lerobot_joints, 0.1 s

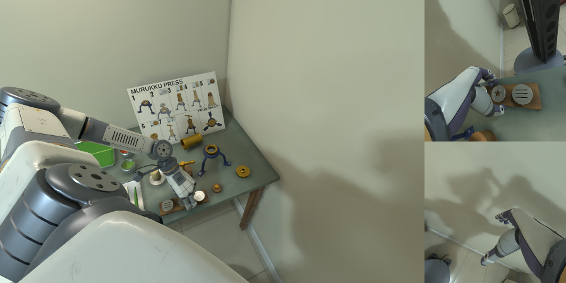R joints 10 138 50 138 -55 85 -83, 290 -200 516, 0 0 -100, 87 -50 0, 96, tips 15 -12 123, 21 106 124, 4 106 125, -13 107 122, -28 104 102. L joints 33 85 -79 113 114 -40 -95, 279 326 29, 0 0 -100, 8 100 0, 57, tips 15 -11 125, 24 -83 125, 6 -82 125, -10 -40 67, -22 -39 59. Torso joints 774. Base. Head 39 47. Camera 112 50 685, 53 42 -74, 62 -78 0
{"right_j1.pos": 9.8, "right_j2.pos": 137.8, "right_j3.pos": 49.8, "right_j4.pos": 138.3, "right_j5.pos": -54.6, "right_j6.pos": 85.0, "right_j7.pos": -83.4, "right_grip.pos": 100, "right_thumb_x.pos": 15.0, "right_thumb_y.pos": -12.0, "right_thumb_z.pos": 123.1, "right_index_x.pos": 21.1, "right_index_y.pos": 105.7, "right_index_z.pos": 124.2, "right_middle_x.pos": 3.9, "right_middle_y.pos": 106.3, "right_middle_z.pos": 125.3, "right_ring_x.pos": -12.5, "right_ring_y.pos": 106.7, "right_ring_z.pos": 121.6, "right_little_x.pos": -28.1, "right_little_y.pos": 104.4, "right_little_z.pos": 102.2, "left_j1.pos": 32.7, "left_j2.pos": 84.9, "left_j3.pos": -79.4, "left_j4.pos": 113.1, "left_j5.pos": 113.8, "left_j6.pos": -40.4, "left_j7.pos": -94.5, "left_grip.pos": 59, "left_thumb_x.pos": 15.0, "left_thumb_y.pos": -10.9, "left_thumb_z.pos": 124.6, "left_index_x.pos": 23.8, "left_index_y.pos": -82.7, "left_index_z.pos": 125.5, "left_middle_x.pos": 6.1, "left_middle_y.pos": -82.4, "left_middle_z.pos": 125.4, "left_ring_x.pos": -9.8, "left_ring_y.pos": -40.0, "left_ring_z.pos": 66.5, "left_little_x.pos": -21.7, "left_little_y.pos": -38.9, "left_little_z.pos": 59.4, "t1.pos": 774.1, "forward.pos": 0.0, "left.pos": 0.0, "turn_left.pos": 0.0, "pan.pos": 38.7, "tilt.pos": 47.4}

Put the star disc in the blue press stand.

{"right_j1.pos": 9.8, "right_j2.pos": 137.8, "right_j3.pos": 49.8, "right_j4.pos": 138.3, "right_j5.pos": -54.6, "right_j6.pos": 85.0, "right_j7.pos": -83.4, "right_grip.pos": 100, "right_thumb_x.pos": 14.9, "right_thumb_y.pos": -12.0, "right_thumb_z.pos": 123.1, "right_index_x.pos": 21.1, "right_index_y.pos": 105.6, "right_index_z.pos": 124.3, "right_middle_x.pos": 3.9, "right_middle_y.pos": 106.3, "right_middle_z.pos": 125.3, "right_ring_x.pos": -12.6, "right_ring_y.pos": 106.7, "right_ring_z.pos": 121.6, "right_little_x.pos": -28.1, "right_little_y.pos": 104.3, "right_little_z.pos": 102.2, "left_j1.pos": 32.6, "left_j2.pos": 84.6, "left_j3.pos": -79.4, "left_j4.pos": 112.7, "left_j5.pos": 113.8, "left_j6.pos": -40.2, "left_j7.pos": -94.7, "left_grip.pos": 59, "left_thumb_x.pos": 15.1, "left_thumb_y.pos": -10.7, "left_thumb_z.pos": 124.6, "left_index_x.pos": 23.8, "left_index_y.pos": -82.9, "left_index_z.pos": 125.5, "left_middle_x.pos": 6.9, "left_middle_y.pos": -82.7, "left_middle_z.pos": 125.4, "left_ring_x.pos": -9.8, "left_ring_y.pos": -40.0, "left_ring_z.pos": 66.7, "left_little_x.pos": -21.5, "left_little_y.pos": -38.9, "left_little_z.pos": 59.3, "t1.pos": 774.0, "forward.pos": -0.1, "left.pos": 0.0, "turn_left.pos": 0.0, "pan.pos": 38.6, "tilt.pos": 47.4}
